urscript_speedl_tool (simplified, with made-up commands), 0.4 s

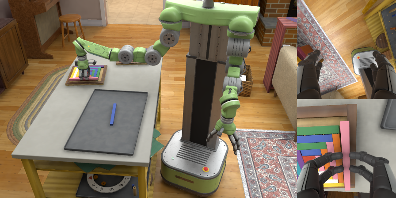R -449 1007 1717, 0 100 0, 0 0 -100, 12, tips 18 -15 130, 18 14 130, -18 14 130, -18 -14 131. L 355 1015 1066, 0 100 0, -80 1 60, 126, tips 18 74 147, 18 -74 147, -18 -74 147, -18 74 147. Base. Camera 1848, -1 57 82, 100 2 0

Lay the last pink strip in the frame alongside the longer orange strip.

right: speedl(in_tool([-0.007, -0.009, 0.019, 0.00, 0.01, -0.01]), a=5)
right: rq_move(255)
right: set_thumb([0.000, 0.000, 0.000])
right: set_index([0.000, 0.000, 0.000])
right: set_middle([0.000, 0.000, 0.000])
right: set_ring([0.000, 0.000, 0.000])
left: speedl(in_tool([0.000, 0.000, 0.000, 0.00, 0.00, 0.00]), a=5)
left: rq_move(0)
left: set_thumb([0.000, 0.000, 0.000])
left: set_index([0.000, 0.000, 0.000])
left: set_middle([0.000, 0.000, 0.000])
left: set_ring([0.000, 0.000, 0.000])
set_base([0.000, 0.000, 0.000])
